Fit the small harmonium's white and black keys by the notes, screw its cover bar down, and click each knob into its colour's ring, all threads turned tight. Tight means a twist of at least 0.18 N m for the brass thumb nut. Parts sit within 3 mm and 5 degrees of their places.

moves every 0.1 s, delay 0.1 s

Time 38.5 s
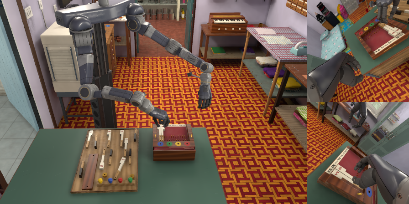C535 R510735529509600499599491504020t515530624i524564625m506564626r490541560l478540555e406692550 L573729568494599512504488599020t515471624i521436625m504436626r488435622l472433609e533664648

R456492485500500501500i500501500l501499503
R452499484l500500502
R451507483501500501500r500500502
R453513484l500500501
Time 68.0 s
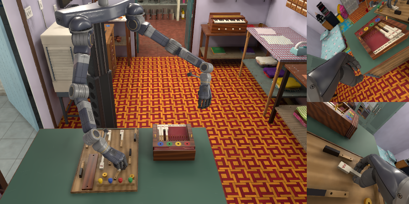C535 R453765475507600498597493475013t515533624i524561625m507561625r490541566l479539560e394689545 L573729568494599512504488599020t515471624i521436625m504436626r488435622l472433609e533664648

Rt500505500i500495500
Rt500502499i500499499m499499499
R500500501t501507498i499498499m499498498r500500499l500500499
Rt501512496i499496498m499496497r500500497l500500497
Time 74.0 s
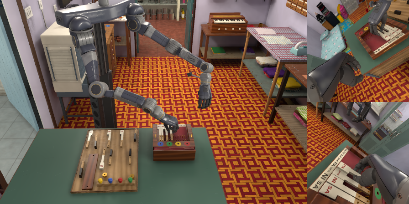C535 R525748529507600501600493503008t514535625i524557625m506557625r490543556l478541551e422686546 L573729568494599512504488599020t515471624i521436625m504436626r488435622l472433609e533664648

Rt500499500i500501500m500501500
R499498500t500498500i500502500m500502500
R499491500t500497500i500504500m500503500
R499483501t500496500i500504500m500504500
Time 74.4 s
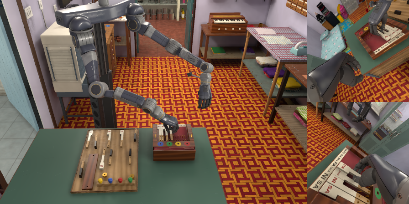C535 R525748529507600501600493503012t514533625i524559625m506559625r490543556l478541551e422686546 L573729568494599512504488599020t515471624i521436625m504436626r488435622l472433609e533664648

R497473501t500496500i500505500m500505500r500499502l500500503
R493467501r500498506l500499503e492497491
R480471501t501499500r500498506l501498506
R466480501r500500502l500499504
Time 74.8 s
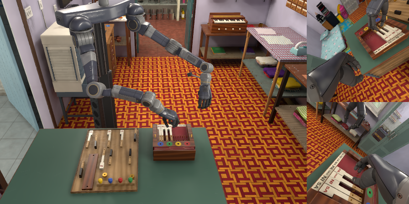C535 R523736529508600501600492503021t514529625i524564625m506564625r490541560l478541554e419685544 L573729568494599512504488599020t515471624i521436625m504436626r488435622l472433609e533664648

R455490502t501501500r500500502
R450497502r500500502l500500502
R448500502
R448502502r500500502
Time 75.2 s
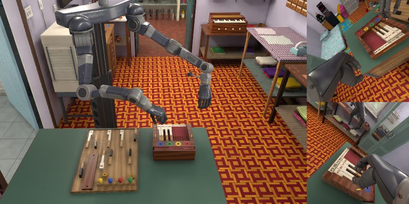C535 R501732530508600501600492503020t515529625i524565625m506564625r490541564l478540558e399695554 L573729568494599512504488599020t515471624i521436625m504436626r488435622l472433609e533664648

R448504502r500500502l501500501
R449506502
R449509502
R449512502l500499501
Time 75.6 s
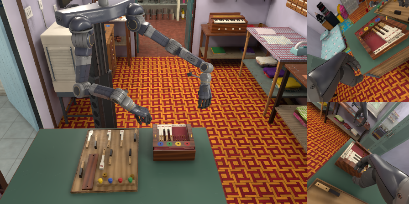C535 R482734531508600501600492502020t515530625i524565625m506564625r490541565l479540559e392700570 L573729568494599512504488599020t515471624i521436625m504436626r488435622l472433609e533664648

R450515502
R452517502
R453520502499499501500
R453522502
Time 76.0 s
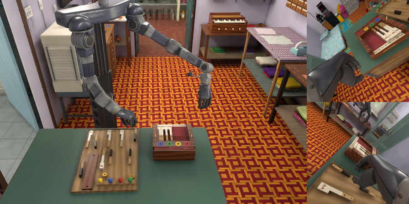C535 R461740532508600500600492502020t515530625i524565625m506564625r490541566l478539560e398702595 L573729568494599512504488599020t515471624i521436625m504436626r488435622l472433609e533664648

R455523503e521495519
R458522503e516496510
R467518502e508498503
R476512501e503500500
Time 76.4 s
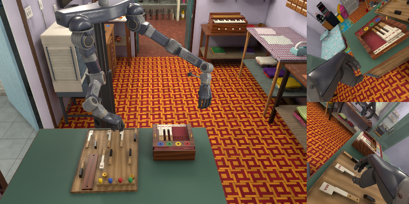C535 R443750533508600500600492503020t515530625i524565625m506564625r490541566l478539560e409700604 L573729568494599512504488599020t515471624i521436625m504436626r488435622l472433609e533664648

R483508501
R489505501
R494503501500500501500
R496502501
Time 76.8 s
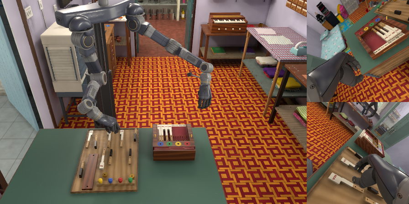C535 R436753534507600500600493503020t515530625i524565625m506564625r490541566l478539560e410700604 L573729568494599512504488599020t515471624i521436625m504436626r488435622l472433609e533664648

hold
R498500500
hold
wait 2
R494505501
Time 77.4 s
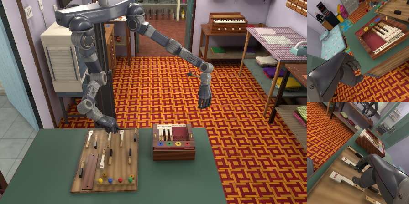C535 R436753534507600500600493503020t515530625i524565625m506564625r490541566l478539560e410700604 L573729568494599512504488599020t515471624i521436625m504436626r488435622l472433609e533664648

R489510501e495501498
R488511500
R490510500
R494510501
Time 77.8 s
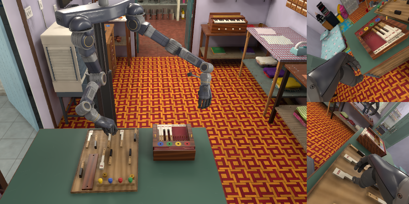C535 R432757534507600500600493503020t515530625i524565625m506564625r490541566l478539560e409700604 L573729568494599512504488599020t515471624i521436625m504436626r488435622l472433609e533664648

R498510501
R499511501
R499511501
R499509500
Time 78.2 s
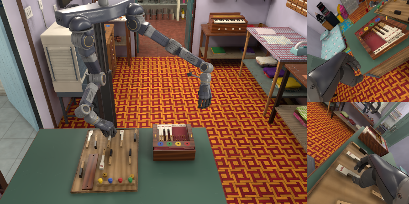C535 R431762534507600500600493503020t515530625i524565625m506564625r490541566l478539560e408700603 L573729568494599512504488599020t515471624i521436625m504436626r488435622l472433609e533664648

R499506500
hold
hold
R500500501
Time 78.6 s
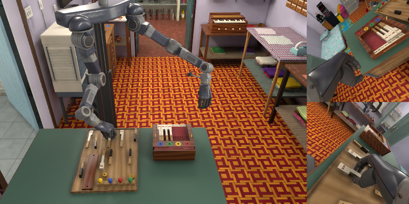C535 R431764534507600500600493503020t515530625i524565625m506564625r490541566l478539560e408701603 L573729568494599512504488599020t515471624i521436625m504436626r488435622l472433609e533664648

hold
Rt500506500i499496500m500496500
Rm500495500
Rt500507499i500495500m500495500
Rt500506499i500495500m500495500
Rt500501500i500495500m500499500
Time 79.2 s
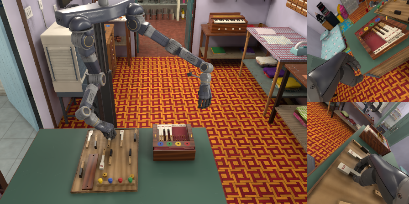C535 R431765534507600500600493503011t515535625i524561625m506560626r490541566l478539560e408701603 L573729568494599512504488599020t515471624i521436625m504436626r488435622l472433609e533664648

Rt500502499i500499499m500498499
Rt500508498i499498499m500497498r500500499l501501499
Rt501513495i499497498m500495497r500500497l501500497
Rt501513495i499495498m500494497l501500497
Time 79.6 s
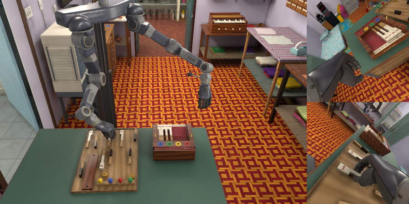C535 R431765534507600500600493503009t515536625i524559625m506559625r490541565l479539559e408701603 L573729568494599512504488599020t515471624i521436625m504436626r488435622l472433609e533664648

R499498500t501512496i499494498r500500497l501500497
R499496500r500500497l501500497
R499490500
R500483501r500500497l500500498
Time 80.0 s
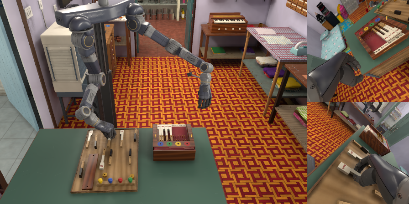C535 R431764534507600500600493503008t515537624i524559625m507559625r490540562l479539556e408701603 L573729568494599512504488599020t515471624i521436625m504436626r488435622l472433609e533664648

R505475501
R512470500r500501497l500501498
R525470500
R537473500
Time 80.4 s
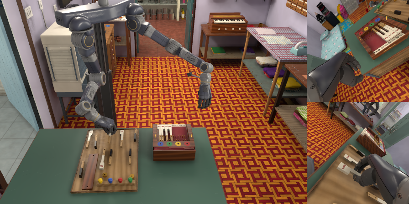C535 R434754534507600500600493503008t515537624i524559625m507559625r490540559l479539553e408700604 L573729568494599512504488599020t515471624i521436625m504436626r488435622l472433609e533664648

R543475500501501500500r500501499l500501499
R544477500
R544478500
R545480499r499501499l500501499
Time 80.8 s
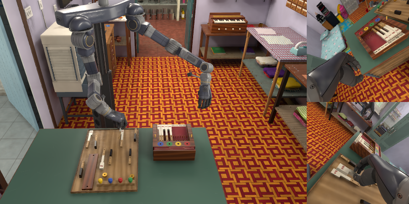C535 R452743533506600501600494503000t516543622i523556624m506555623r490542557l479541552e403701601 L573729568494599512504488599020t515471624i521436625m504436626r488435622l472433609e533664648

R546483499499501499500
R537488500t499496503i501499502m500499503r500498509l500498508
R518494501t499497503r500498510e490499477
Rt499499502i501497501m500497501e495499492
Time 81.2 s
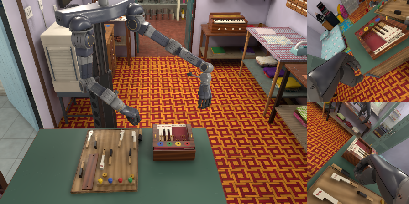C535 R471735532506600500600494502000t516544622i523555625m506554624r490541558l478541553e394702586 L573729568494599512504488599020t515471624i521436625m504436626r488435622l472433609e533664648

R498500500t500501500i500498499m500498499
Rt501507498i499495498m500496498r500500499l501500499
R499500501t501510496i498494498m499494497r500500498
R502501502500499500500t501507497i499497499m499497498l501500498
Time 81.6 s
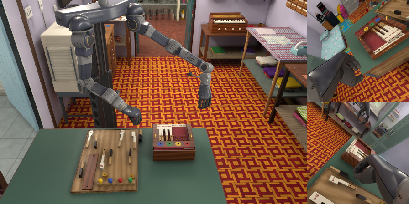C535 R472735532507600500600493502000t515543624i524552625m507552625r490540566l478539559e393702585 L573729568494599512504488599020t515471624i521436625m504436626r488435622l472433609e533664648

R505504503500497500500t500497499i500504500m500504500l501500500
R504511503500496499500t500490500i501509500m500510500r500500501l500500501
R501519502t500488501i501510500m500510501r500500502l500500502
R499523501500500500500i500507500
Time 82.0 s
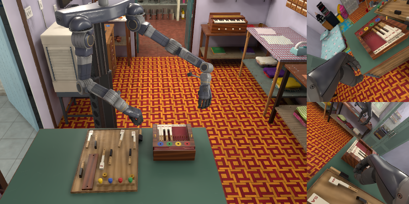C535 R474738533507600500600493505000t515541623i524555625m506556625r490540564l479539558e393702583 L573729568494599512504488599020t515471624i521436625m504436626r488435622l472433609e533664648

R498523501
R499521501
R499519501
R499514501
